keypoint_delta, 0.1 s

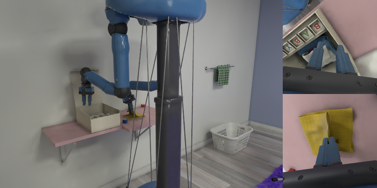R -92 479 1644, 20 97 14, -79 24 -56, 2. L -391 357 1380, -6 100 7, -99 -6 13, 30. Base. Camera 556, 0 21 98, 100 1 0

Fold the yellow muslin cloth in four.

R485514489501498502508497507 L500500500
